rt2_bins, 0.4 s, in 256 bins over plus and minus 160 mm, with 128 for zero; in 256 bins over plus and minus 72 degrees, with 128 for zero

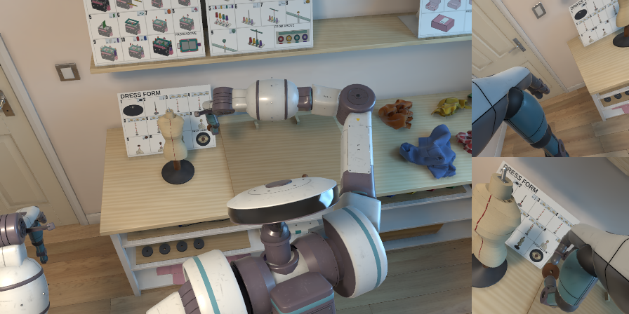R 818 -69 1070, 0 0 -100, 100 -9 0, 14, tips 24 33 134, 26 81 135, 9 55 78. L 503 597 1106, 0 0 -100, -100 0 0, 119, tips 22 14 152, 30 -130 154, 6 -130 154. Base. Camera -305 301 2150, 63 -27 -73, -38 -92 1

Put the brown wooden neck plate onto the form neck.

0 113 181 188 128 127 113 255 128 128 128 128 128 128 128 128 128 128 128 128 128 128 128 0 128 128 128 128 128 128 128 128 128 128 128 128
